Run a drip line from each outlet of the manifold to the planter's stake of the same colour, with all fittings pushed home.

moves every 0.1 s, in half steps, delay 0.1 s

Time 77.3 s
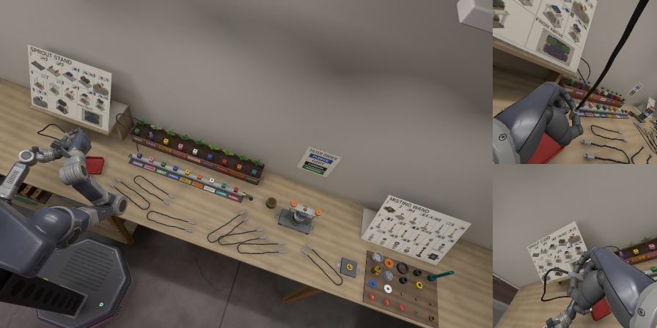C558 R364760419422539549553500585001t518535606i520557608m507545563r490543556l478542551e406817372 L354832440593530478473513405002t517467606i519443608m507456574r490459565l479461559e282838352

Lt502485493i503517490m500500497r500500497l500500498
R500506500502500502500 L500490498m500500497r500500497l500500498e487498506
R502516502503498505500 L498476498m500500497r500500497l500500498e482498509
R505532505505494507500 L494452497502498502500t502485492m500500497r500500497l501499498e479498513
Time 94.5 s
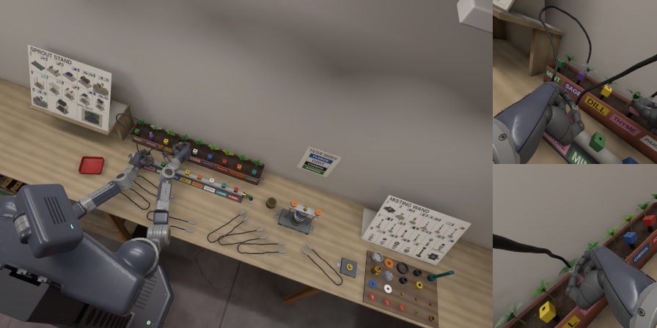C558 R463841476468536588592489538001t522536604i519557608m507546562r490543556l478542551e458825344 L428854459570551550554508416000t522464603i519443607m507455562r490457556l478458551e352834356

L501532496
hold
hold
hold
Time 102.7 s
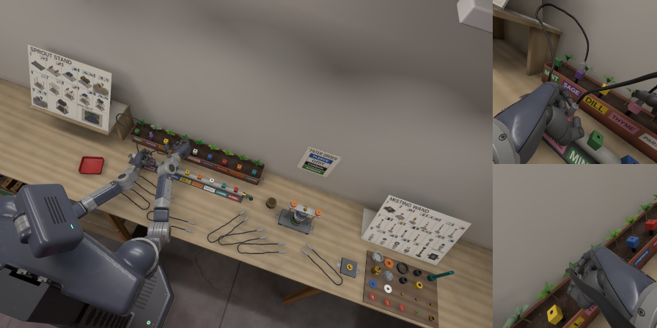C558 R463836477465542584592497540000t519538603i520552606m507545563r490543556l478541551e459824346 L430855459570551550554509416012t517472606i517434608m506457574r490460566l478461560e353834357

hold
L500490500496500501500
L500476498494498501500m500499500
L498470500492498499500e492496511
L496474499492498499500m499499500
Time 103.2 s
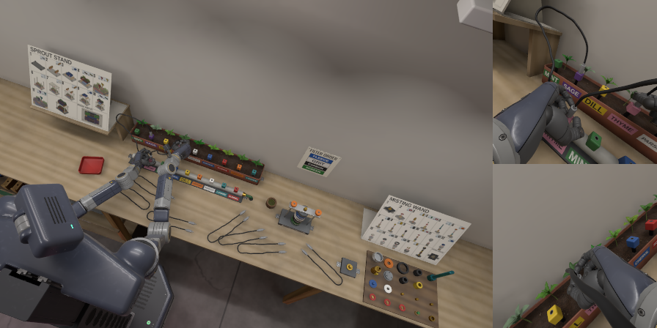C558 R463836477465542584592497540000t519538603i520552606m507545563r490543556l478541551e459824346 L430851458569553549554506416011t517472606i517434608m507457575r490460566l478461560e352833358

L496484499m499500500
L500496500
hold
Lt500496500i500504500
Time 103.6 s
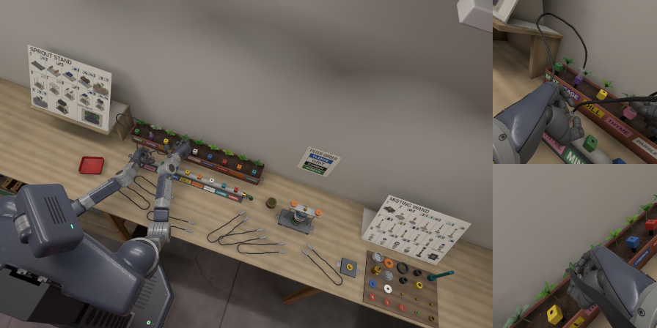C558 R463836477465542584592497540000t519538603i520552606m507545563r490543556l478541551e459824346 L429848458569554548555504416011t517472606i517434608m506457575r490460566l478461560e352833358

Lt500495500i500505500
hold
Li501505500
Li501505500
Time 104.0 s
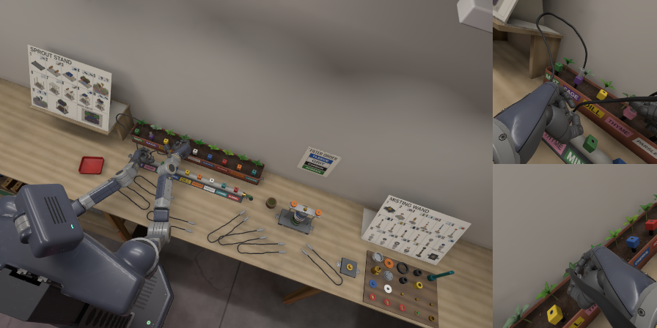C558 R463836477465542584592497540000t519538603i520552606m507545563r490543556l478541551e459824346 L429848458569554548555504416004t517467606i518439608m506457574r490460566l478461560e352833358

Lt501499500i501505500
Lt500498500i500505500
Lt500497500i500505500
Lt500497500i501505500
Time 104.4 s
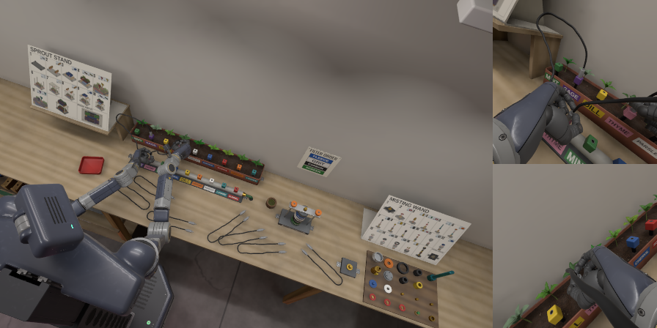C558 R463836477465542584592497540000t519538603i520552606m507545563r490543556l478541551e459824346 L429848458569554548555504416000t517465606i519444608m506457574r490460566l478461560e352833358

Lt500497500i500502500
Lt500499499i500503498
Lt501496497i501506496m500500498r500500498l500499498
Lt501492496i502509495m500500497r500500497l501500497
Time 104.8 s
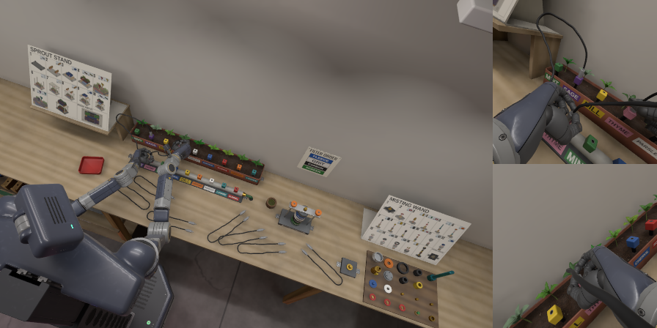C558 R463836477465542584592497540000t519538603i520552606m507545563r490543556l478541551e459824346 L429848458569554548555504416000t517464607i519446609m506457574r490460566l478461560e352833358

Lt501492496i502509495m500500497r500500497l501499497
Lm500500497r500500497l501499497
Lt501492496m500500497r500500497
Li500508495m500500497r500500497l500500498
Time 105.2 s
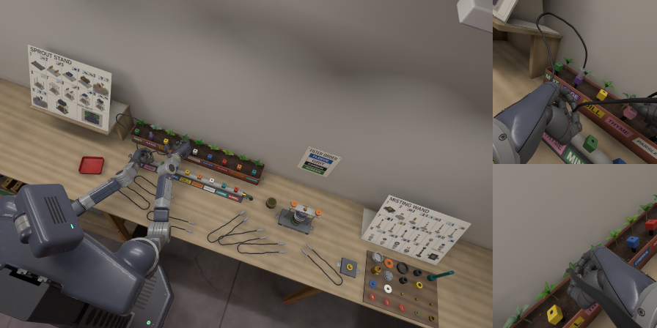C558 R463836477465542584592497540000t519538603i520552606m507545563r490543556l478541551e459824346 L429848458569554548555504416000t518463606i521448608m506457570r490460561l479460555e352833358

Lt500494497i499507496m500500497r500500497l500500498
Lt500497499i498504498m500500497l500500498
Lm500500497r500499498l500499498
hold
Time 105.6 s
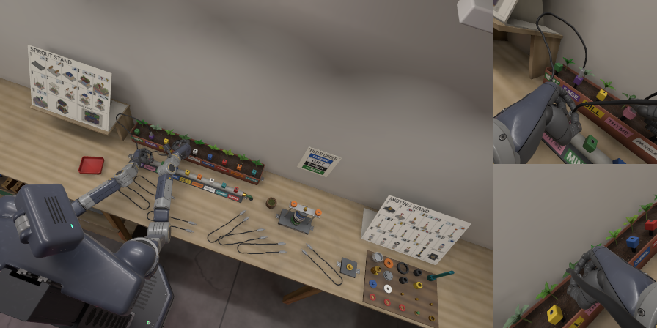C558 R463836477465542584592497540000t519538603i520552606m507545563r490543556l478541551e459824346 L429848458569554548555504416000t517464606i519447608m506457566r490459558l479460553e352833358

Lm500499498l500499499
L500502502t501493497i501506496r499499499
L495502503t502491496i502509495m500499499
L493506503i502509494r500499499
L495512503t502490495r500499499l500499499
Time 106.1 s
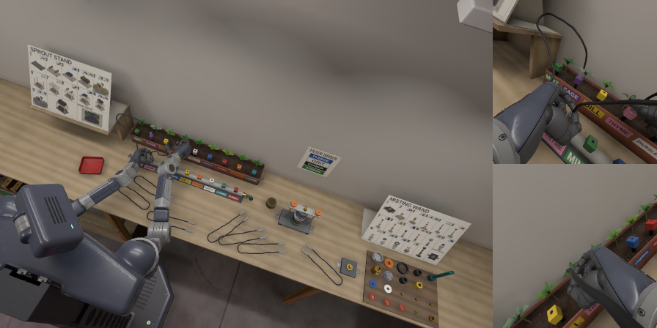C558 R463836477465542584592497540000t519538603i520552606m507545563r490543556l478541551e459824346 L429848458569554548555504416000t517463606i519448608m506456564r490458557l478459552e352833358

L498520502i502510494
L498528500t501488494i502511493m500500499r500499499
Ri503484491 L498536500t501486494i502513493
L498542502t501485493i502514492
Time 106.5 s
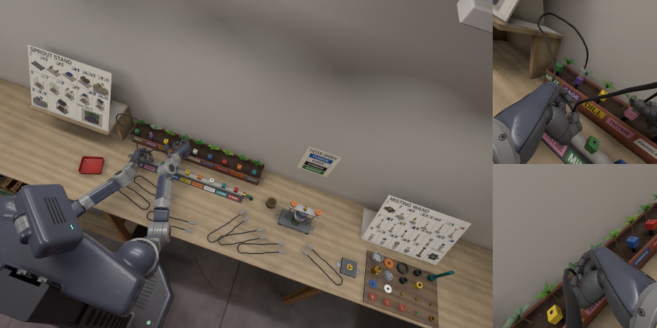C558 R463836477465542584592497540000t519538603i520552606m507545563r490543556l478541551e459823346 L428849458570553548554505416000t518463604i520448606m506455563r490457556l478458551e352833357

L498544502t502484492i503515491
L498544500
hold
Lt502484492
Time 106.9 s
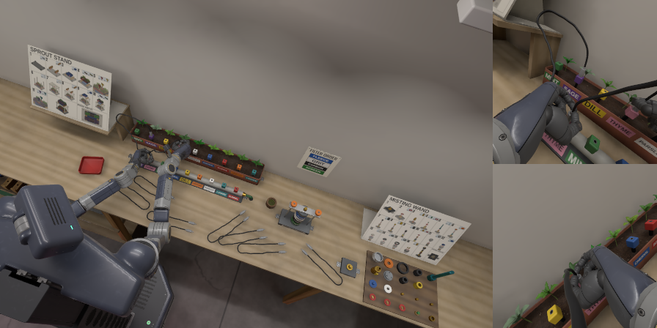C558 R463836477465542584592497540000t519538604i520553606m507545563r490543556l478541551e459824346 L429850459570552549554505416000t518462604i519448606m506455563r490457556l478458551e352833358

hold
hold
R499530494496502501500 L496522499
R498502498498500502500 L500502502498500500500
R496492499500500500500e509502495 L500496502
